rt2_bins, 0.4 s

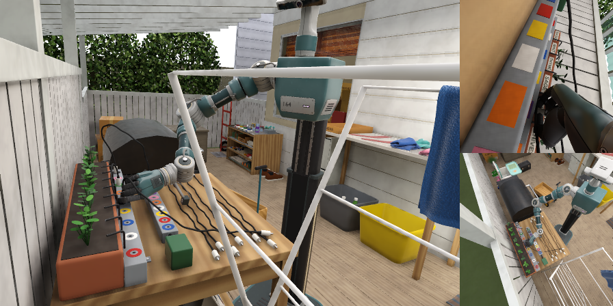R 645 -262 57, 64 -69 -35, 76 64 14, 0, tips 11 41 104, 18 61 108, 6 46 63, -10 43 56, -22 42 51. Base. Camera 1053 484 421, -76 -61 -25, -64 77 6

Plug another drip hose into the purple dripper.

0 129 127 124 138 118 125 255 128 128 128 128 128 128 128 128 128 128 128 128 128 128 128 128 128 128
